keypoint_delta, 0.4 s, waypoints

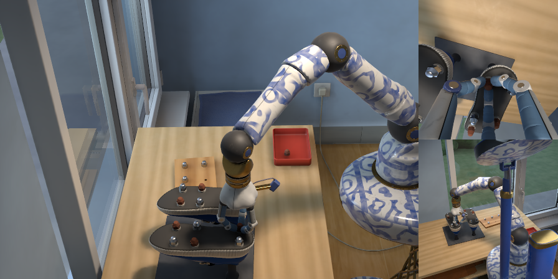R 15 1106 1100, 0 100 -1, -32 -1 -95, 11, tips 0 -14 145, 13 6 145, -11 7 144. Base. Camera 1278, -3 60 80, 100 6 0

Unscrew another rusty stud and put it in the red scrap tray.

R499497500480500486524500513t500516491i480488486m521489485 B500500500
